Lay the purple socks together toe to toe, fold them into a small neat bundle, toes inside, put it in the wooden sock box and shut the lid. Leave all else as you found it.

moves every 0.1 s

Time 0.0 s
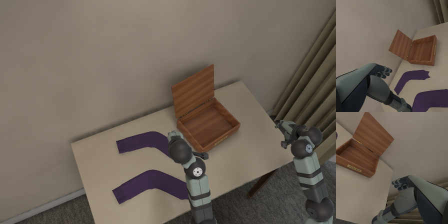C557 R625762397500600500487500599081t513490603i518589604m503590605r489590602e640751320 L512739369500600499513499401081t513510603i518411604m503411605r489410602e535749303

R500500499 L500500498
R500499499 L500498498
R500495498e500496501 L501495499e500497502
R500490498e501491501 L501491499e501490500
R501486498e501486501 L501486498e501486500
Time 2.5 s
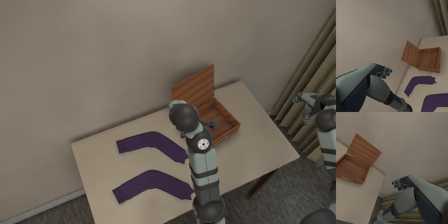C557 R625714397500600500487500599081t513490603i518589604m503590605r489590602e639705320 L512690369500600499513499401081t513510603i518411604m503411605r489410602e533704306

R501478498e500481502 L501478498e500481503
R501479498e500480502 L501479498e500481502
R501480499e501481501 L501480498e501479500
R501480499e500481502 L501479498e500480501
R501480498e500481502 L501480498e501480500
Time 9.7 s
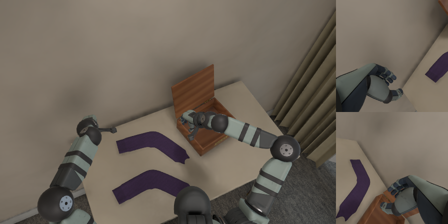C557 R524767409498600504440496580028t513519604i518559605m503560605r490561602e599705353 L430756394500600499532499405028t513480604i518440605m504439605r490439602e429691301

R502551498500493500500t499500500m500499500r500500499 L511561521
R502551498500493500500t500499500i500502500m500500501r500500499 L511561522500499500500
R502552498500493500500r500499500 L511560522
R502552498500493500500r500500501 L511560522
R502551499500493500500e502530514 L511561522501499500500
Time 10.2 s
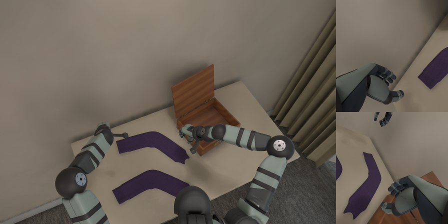C557 R525796408498600503430496571030t513518604i518561605m503561606r490561602e601718360 L437790407500600499533499406031t513482604i518439606m504439605r490439602e431706321

R502551499500493500500 L511561522
R502551498500493501500 L511560522
R502550498500493501500 L510558521
R502548498500493500500 L510556520501499500500
R501538498501494500500 L508545515
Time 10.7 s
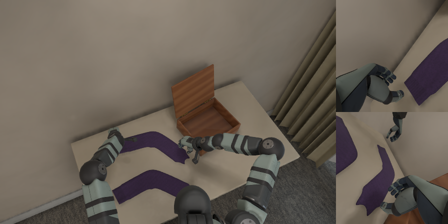C557 R526824408497600502421496561030t513518604i518561605m503561606r490561602e600734366 L442823419500600499535499406031t513482604i518439606m504439605r490439602e440730338

R500525498501496500500 L505530510
R500512498 L502514504
L501504500
R499499499500500500500
L499499498
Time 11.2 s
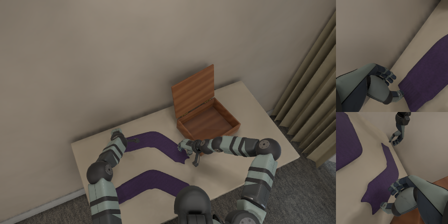C557 R526829408497600503420496559030t513518604i518561605m503561606r490561602e598738368 L444828422500600500535500406031t513482604i518439606m504439605r490439602e444739341

hold
R499505497 L500506497
R498514495 L502514494
R497519494 L503519493
R497519494 L502520493500500501500
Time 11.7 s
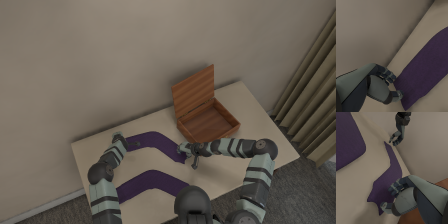C557 R525835407497600502420496559030t513518604i518561605m503561606r490561602e597741369 L444835420500600500535500406031t513482604i518439606m504439605r490439602e444742341

R498514495 L502515494
R499507497 L501507497
R499503498 L500503498
R500503498 L499502498
R500503499 L499502499
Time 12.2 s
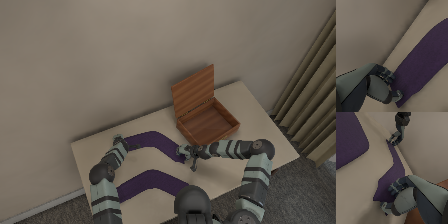C557 R525839406496600502420496559030t513518604i518561605m503561606r490561602e595744370 L445839419499600500535500406031t513482604i518439606m504439605r490439602e444745341

R500502499 L500503499
R500503499 L500503499
L499503499
Rm500501500
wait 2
L500501499t500499500
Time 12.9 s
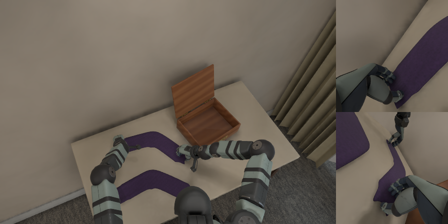C557 R525839406496600502420496559030t513518604i518561605m503560605r490561602e595744370 L445841419499600500535500406031t513482604i518439606m504439605r490439602e445747342

Ri500500501
Rt500500501 L500502498
L500503498i500500499
R500502499m500501500
Lt499500500
L499503499
hold
Rt501500500 Li500500501
Lt500499500
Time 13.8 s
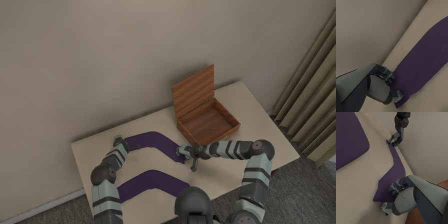C557 R524839406496600502420496559030t512518605i518561606m503561605r490561602e595744370 L445841419499600500535500406031t513482604i518439605m503439605r490439602e445747342

Ri500500499
Rt500504499i500496499m500498500r500497500 Lt500497500i500501500m500502500r500503500
R499503500t500506500i500494500m500495500r500494500 Lt500495500i500505500m500505500r500505500
R498503501i500496500 Lr500505500
R497502501i500496500m500495500r500494500 Lt500495500i500505500m500505500r500505500
R497503501t500508499i500495500m500495500r500494500 Lt500496500i500505500m500505500r500505500
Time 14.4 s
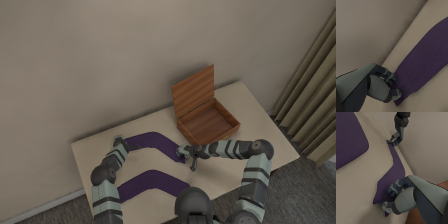C557 R524839407497600502420496559022t512520605i518555605m503555605r490554603e594744370 L445841419499600500535500406021t513478605i518445605m504445605r490445602e445747342

R497503502m500495500r500494500 Lt500495500i500505500m500505500r500505500
R497503502t500508499i500495500m500495500r500494500 Li500506500m500505500r500505500
R497503501t500507500i500495500m500495500r500494500 Lt500495500i500506500m500505500r500505500
R497502501i500495500m500496500r500494500 Lt500495500i500506500m500505500r500505500
R497502501t501506499i500495500m500495500r500494499 Lt500495500i500506500m500505500r500505500
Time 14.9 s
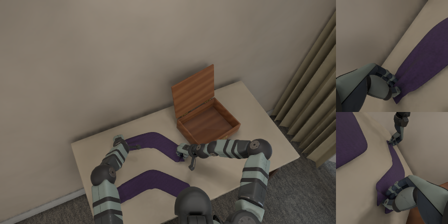C557 R522839408497600502420496559008t512526605i518547605m504548605r490544603e592744371 L445840419499600500535500406007t513473605i518453606m504453605r490453602e445747342

R497503502t501508499i500495500m500495500r500494499 Lt500494500i500506500m500505500r500505500
Rt500507499i500495499m500495500r500495500 Lt500494500i500507499m500505500r500506500
R500501499t500505500i500496499m500496500 L500502497t500493500i500507498m500505500r500506500
R500497499t500507499i500496499m500495500 L500498498m500505500
R500490498t500508499m500495500 L500491498t501493498m500502499
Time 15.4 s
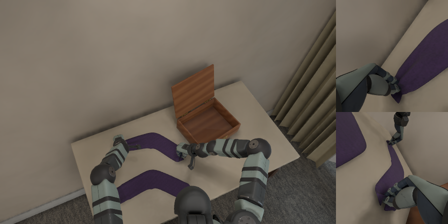C557 R522838408497600502420496559000t513530606i518543606m503542606r489539603e592744371 L445840419499600499535500406000t512470606i518458605m503458606r489461603e445746342

R500479496t500503499i500495499 L499481496t503476490i498513494m501507496
R499472494500500500500t501515495i499493498m500496498 L499472493t505463481i497521489m501511494r500501500
R498470491t503530487i498485493m501492495 L499469490t506458474i496524486m501512493
R498474491t506542476i497478488m502488492 L499474491
R499485495t506541475i497477487 L498486495
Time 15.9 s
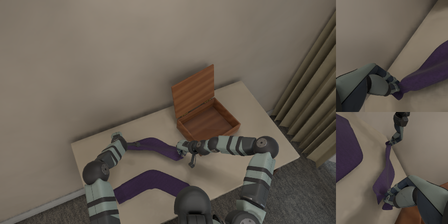C557 R521825405497600502420496559000t512534605i518542605m503541606r490539602e595735369 L444827416499600500535500406000t512468605i518459605m503460605r489462603e441734339

L499496498
Rm502486492
hold
hold
hold
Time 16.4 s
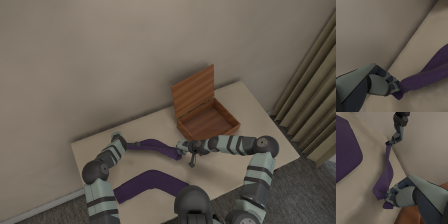C557 R521825405497600502419496559000t512536604i518541605m504543607r490539602e596734368 L444827416499600500535500406000t512468605i518459605m503460605r489462603e441733339

R499498498 L499499498
R499498498 L499499497
R499499498
Rm501485491
hold
L500499499
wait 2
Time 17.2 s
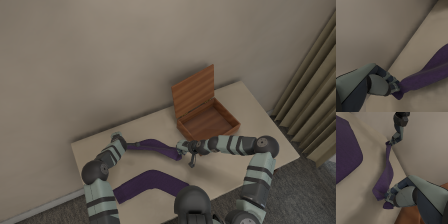C557 R521825405497600502419496559000t512537604i518541605m503543607r490539602e595734368 L444826415499600500535500406000t512468605i518459605m503460605r489462603e441733339

hold
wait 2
R501496496500498500500 L500496492500499500500
R503493492500497500500 L501493483500497500500
R505488487500494500500e511497494 L503488471501493499500
R506484483500492500500 L504483460501491499500
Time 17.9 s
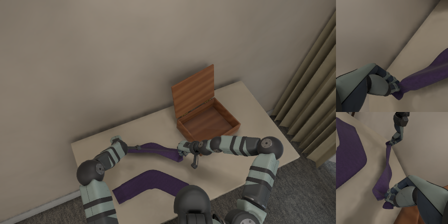C557 R523821401497600502416496553000t512537604i518540605m503543607r490539602e599733367 L445823407500600501542500409000t512468605i518459605m503460605r489462603e439727336

R507481480501491500500 L505480454500490500500
R507482478500490500500 L505481452500490500500
R506485473500492500500 L505485451500491499500
R505491469500494500500 L504491452499494500500
R504502466t507536477 L503502457499496500500t507460475e495494494
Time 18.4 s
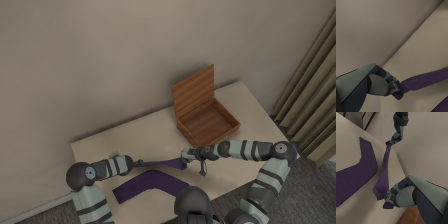C557 R527814387496600502409496541000t511537604i518540605m503543607r490539602e608729360 L448815381500600501554501416000t512468605i518459605m503460605r489462603e435713329

R502512465 L503513462e495505500
R501521468 L502522468
R501526473 L500526473
R501526475 L501527474
R501524475500499500500 L501525475
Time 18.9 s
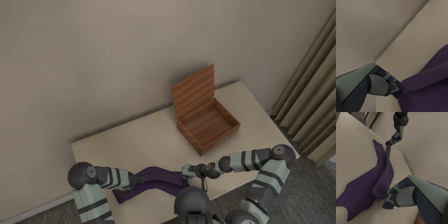C557 R528827372496600502409496541000t511537604i518540605m503543607r490539602e610736361 L449827365500600500555500417000t512468605i518459605m503460605r489462603e434719331

R502521476 L501522476
R502519477500500500500 L501520477
R501517479e499519502 L501518479
R500515482e501517501 L501515482
R500510487 L501510486
